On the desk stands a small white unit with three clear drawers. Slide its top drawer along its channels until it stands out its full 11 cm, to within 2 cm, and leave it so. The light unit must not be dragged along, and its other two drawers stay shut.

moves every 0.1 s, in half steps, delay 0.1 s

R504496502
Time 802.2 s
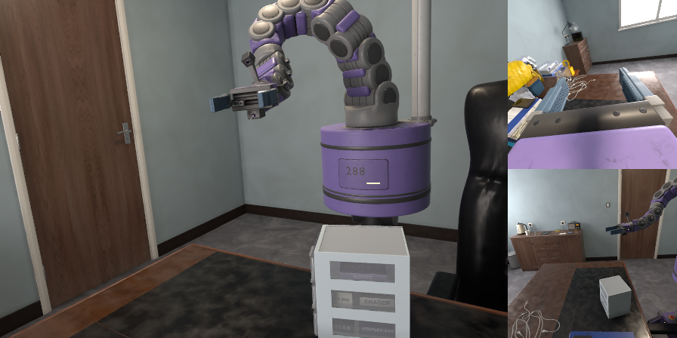C511 R488503437465507406406503535094e508460542

R505502498504496502500
R506510492508488506500
R508520486514480508500
R508526482519476510500
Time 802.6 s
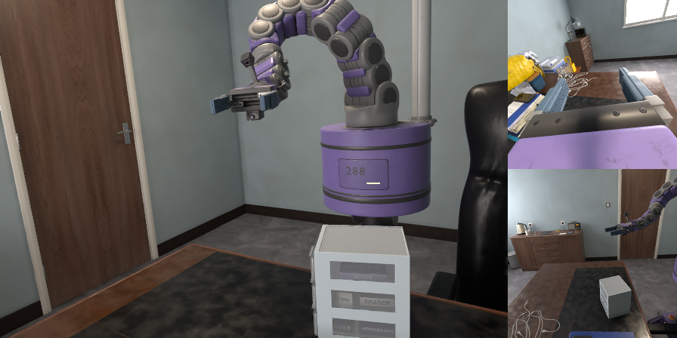C511 R488505435473511404404498527094e506459540

R511532479523474512500
R509532480523474512500
R513534480522474509500
R510532481521474511500
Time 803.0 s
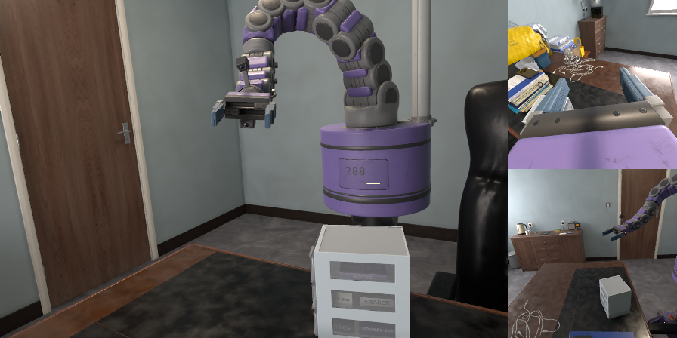C511 R490513431491525404401487506094e504453530

R513534480521472511500
R512532481521474511500
R514534482521474511500
R514534482523474512500
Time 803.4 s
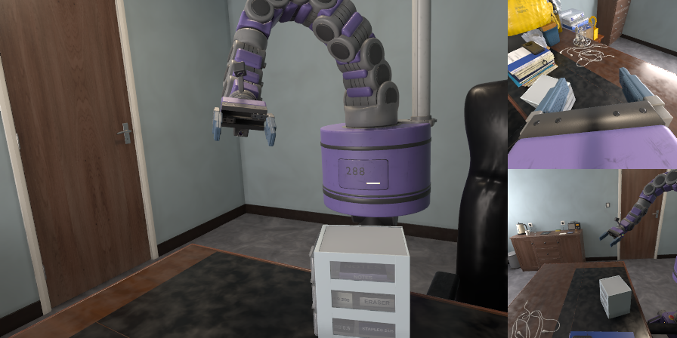C511 R492521426507541409403480483094e503447515

R514534482523472512500
R517534486521472511500
R514534487520474513500
R516536487520474513500
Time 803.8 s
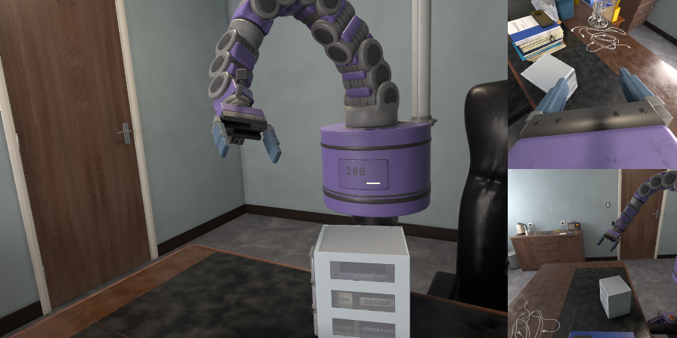C511 R494530423521556420411476460094e505446500

R514534487521474511500
R517534490521474511500
R515532489520474513500
R517534490521474511500
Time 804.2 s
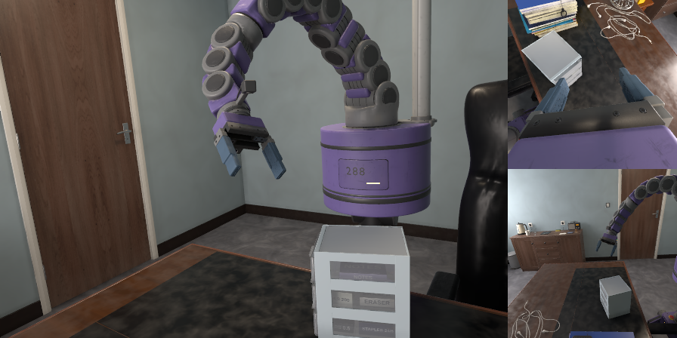C511 R497538420530570436424477439094e507448488

R517534490519474510500
R520536493519472510500
R519532495521472511500
R519532495521474511500
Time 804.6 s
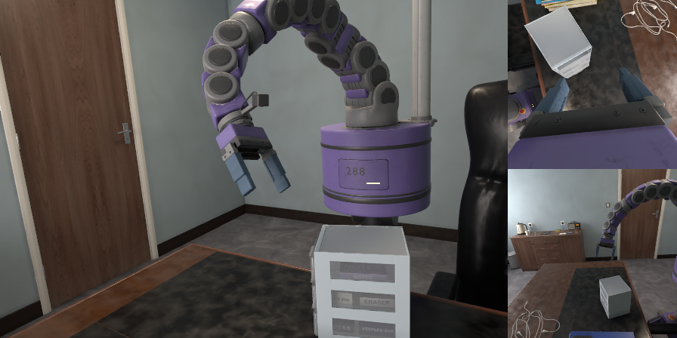C511 R501546418536582455440483422094e508454479

R520532493521474511500
R521532496521474511500
R520530500520474513500
R520526500519472510500
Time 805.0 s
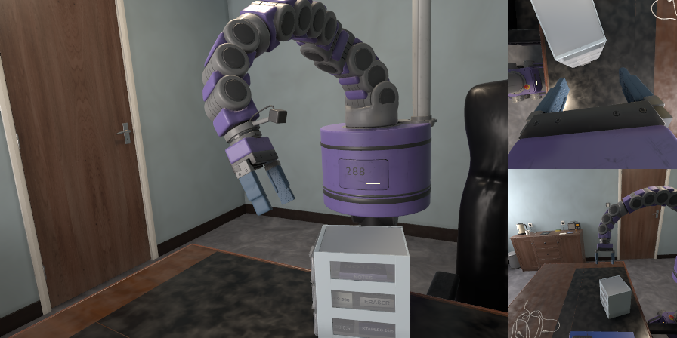C511 R504553417535591476458492410094e510461471

R517520501518476510500
R510512502514484508500
R509504504507490505500
hold
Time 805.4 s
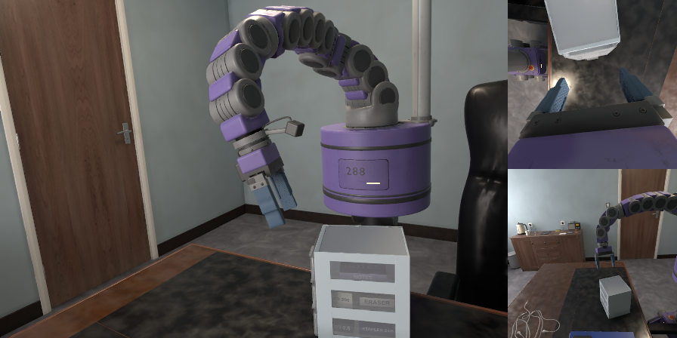C511 R507557417532594490471500404094e512465467

R501498503500500500500
hold
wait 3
R504496502
hold
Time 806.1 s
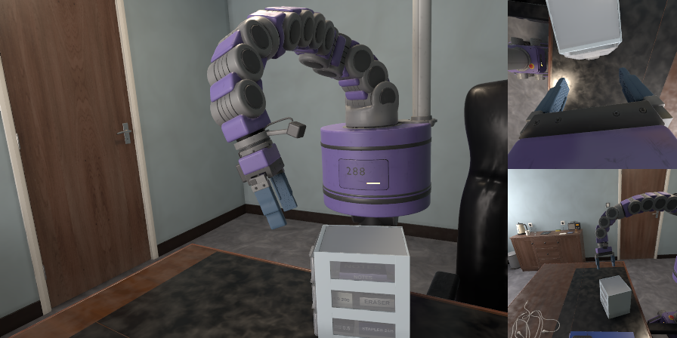C511 R507557417532594490471500404094e512465467

R503496503
hold
hold
R507508499500500500464
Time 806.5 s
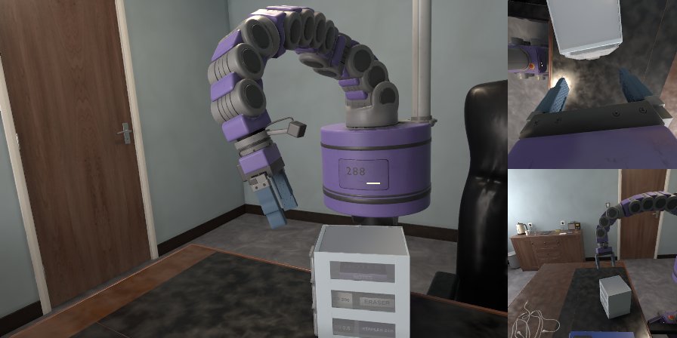C511 R507557418532594490471500404094e512465467

R511522496
R515538496e497538492
R518546494e499544493
R519546495e502540490
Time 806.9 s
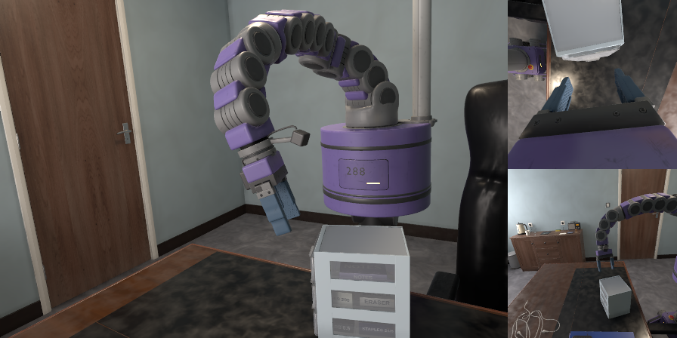C511 R509564417532594490471500404069e512471465

R522544494e504536486
R522538494e503534488
R522530494502500501500e506530487
R517518496
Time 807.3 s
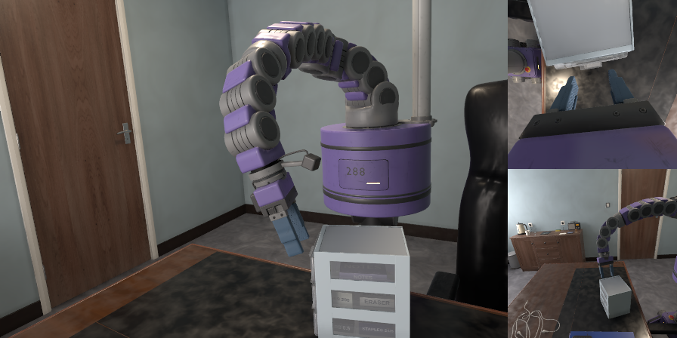C511 R513573415532594491471500404058e513478463

R512510497
R507502499
R504498502
R501496503499500502474
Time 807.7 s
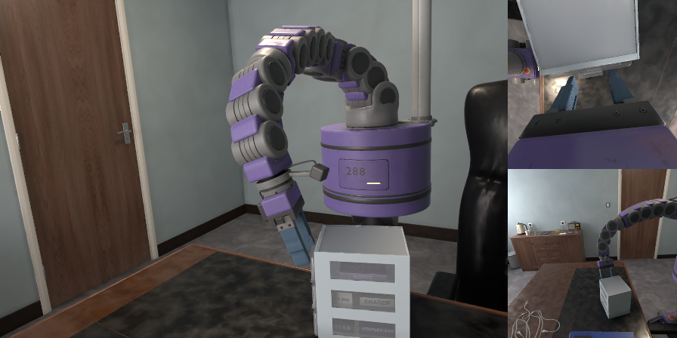C511 R515576414532594492471501404058e514479462

hold
hold
hold
hold
hold
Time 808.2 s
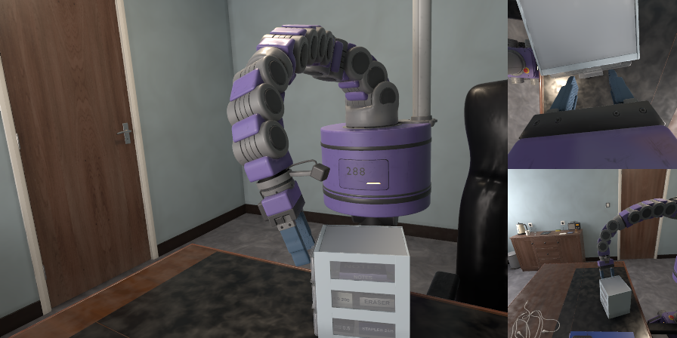C511 R515576414531595491471501404058e515479462

hold
hold
hold
hold
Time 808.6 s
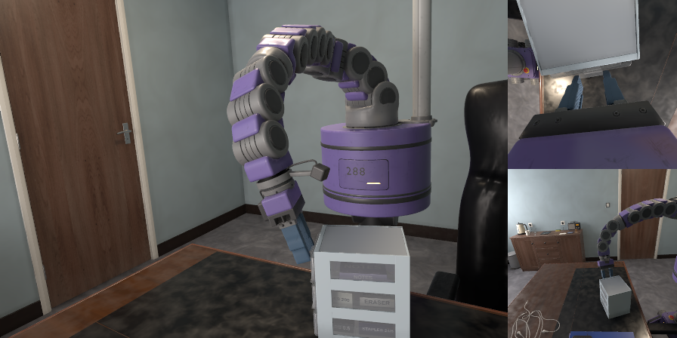C511 R515576414531595491471501404040e515479462

hold
R499500502
R494502504
R486502507
R479502508
R473502512500502500500
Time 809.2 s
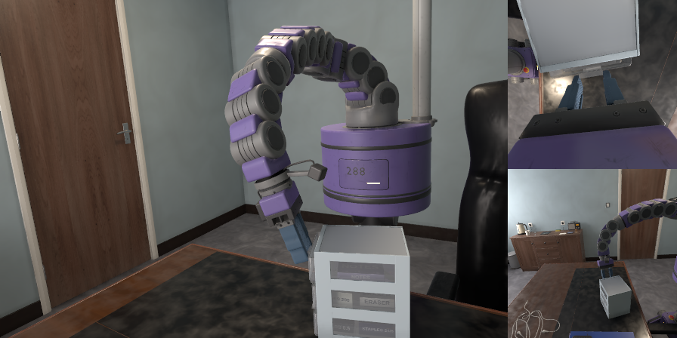C511 R513576415532594491472501404040e512479463

R467502512
R463502515
R464502513
R461502514
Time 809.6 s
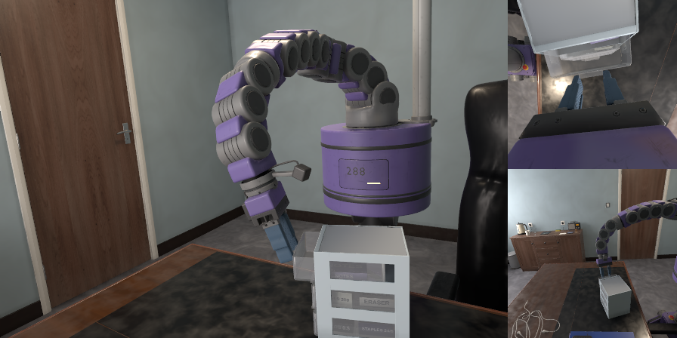C511 R506576417532594491471501404040e507481466

R460502513
R461502514
R464502513
R464500513
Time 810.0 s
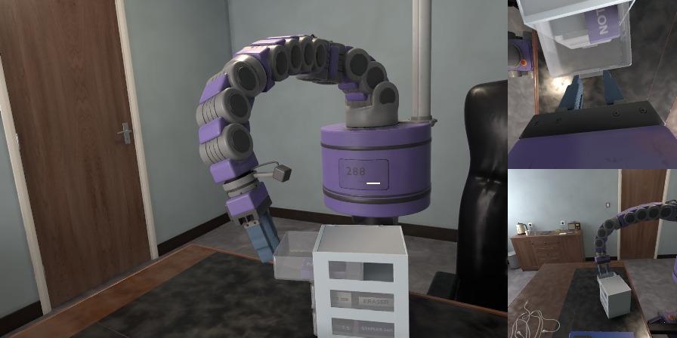C511 R498576420532594491471501404040e502483468

R467498512
R472498510
R477498508
R486498507e489518511
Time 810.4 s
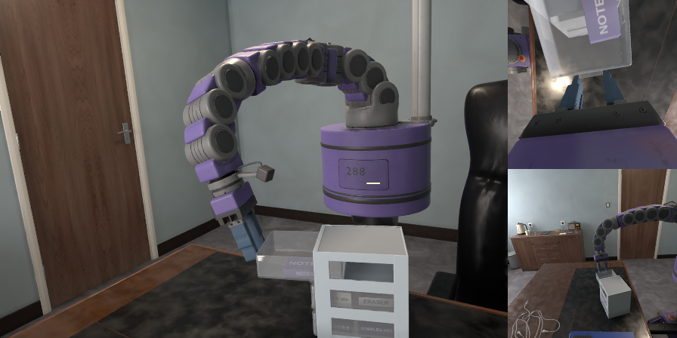C511 R491576422532594491471501404040e498485470

R492498503e491516507
R497498503
hold
hold
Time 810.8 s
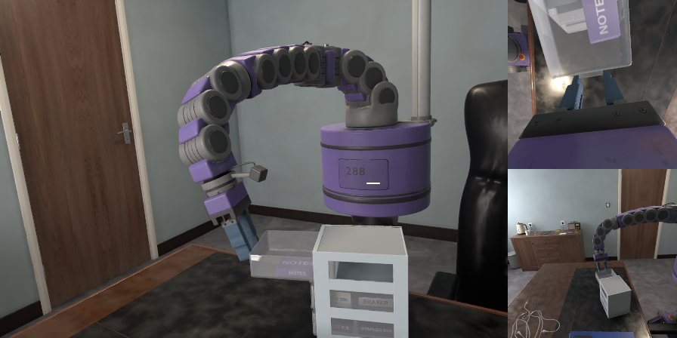C511 R489576422532594491471501404040e497487471

R500498500499500502513
hold
hold
R504496500500500500500
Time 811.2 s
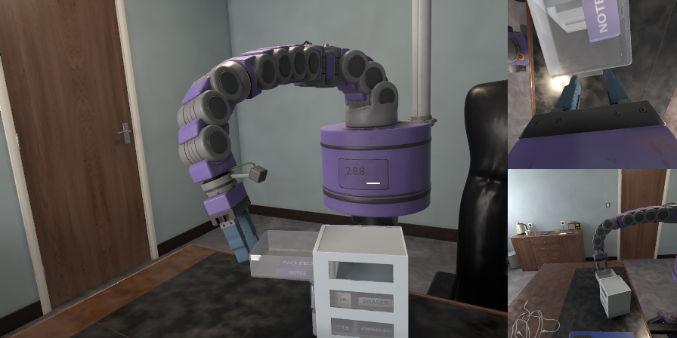C511 R489576422532594491471500404053e497487471

R502494501500500500540
R493484506500500500540
R484468513500500500533
R480444526
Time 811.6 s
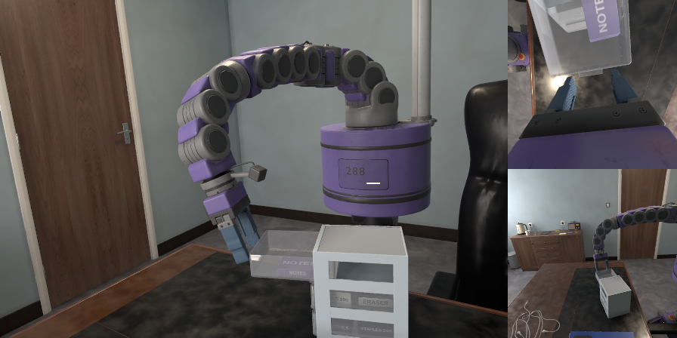C511 R488574423532594491471501404075e496485472

R483424539
R496414546
R506416546
R511432535
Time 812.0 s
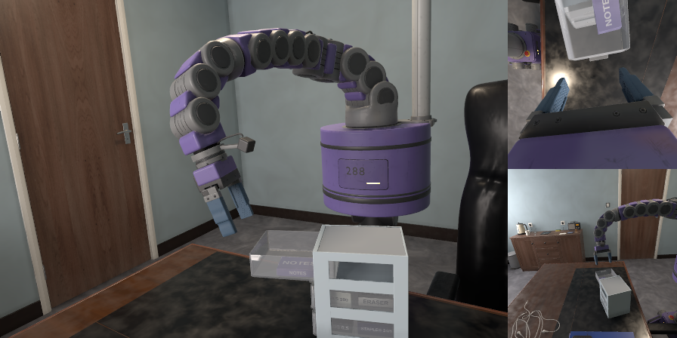C511 R485559431531594490471500404094e497467478

R511456524
R506476511
hold
hold
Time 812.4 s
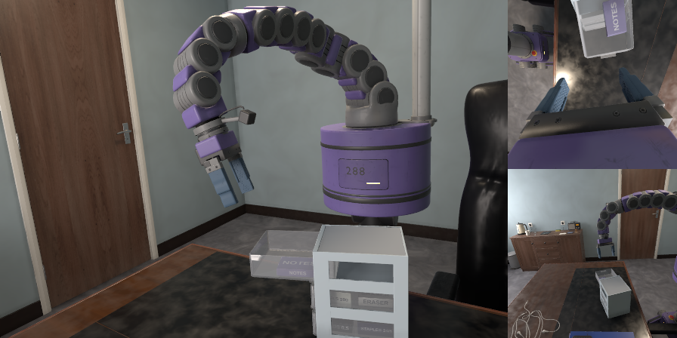C511 R486551435532594491471500404094e499460479

hold
hold
hold
hold
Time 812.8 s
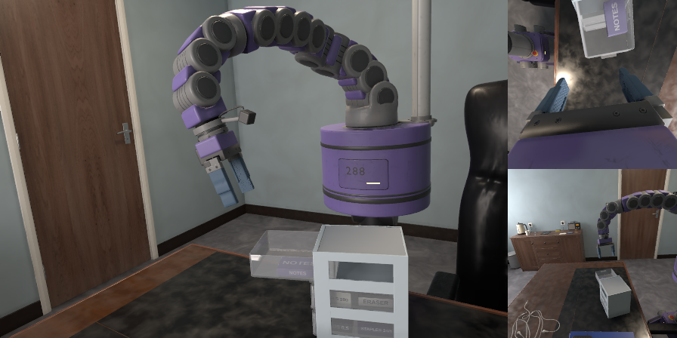C511 R486551435532594491471501404094e499461479

hold
hold
hold
hold
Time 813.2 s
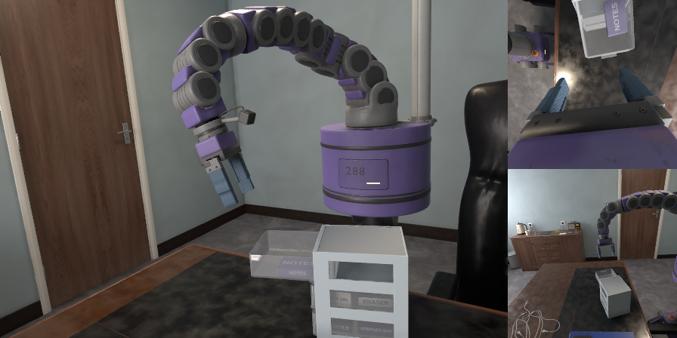C511 R486551435532594491471501404094e499461479

hold
hold
hold
hold
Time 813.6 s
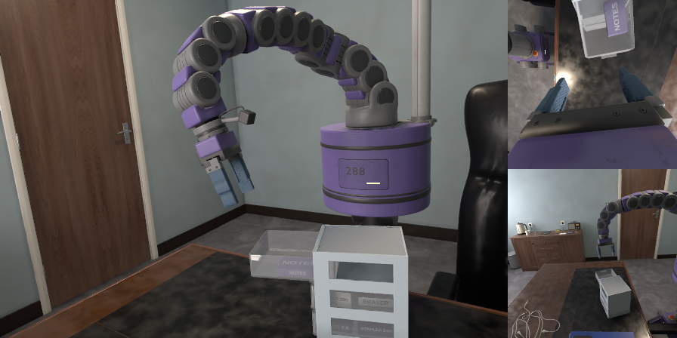C511 R486551435532594491471501404094e499461479

done
